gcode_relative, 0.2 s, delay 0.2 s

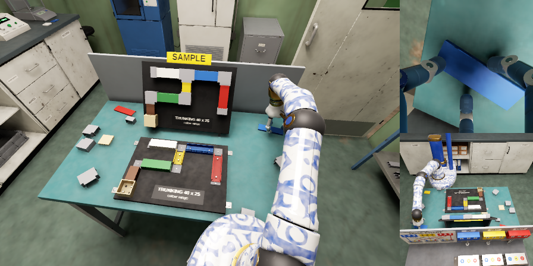R 677 -139 890, -5 -23 -97, 19 95 -24, 57, tips 0 -36 147, 31 18 147, -32 19 147. Base. Camera 18 161 1553, 65 8 -76, 12 -99 0

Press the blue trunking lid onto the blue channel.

G91 G1 X0.0 Y0.0 Z0.0 A0.0 B0.0 C0.0 S53.8
M100 (thumb) 0.0 -2.2 0.0
M100 (index) 1.3 1.4 0.5
M100 (middle) -1.6 0.5 0.8
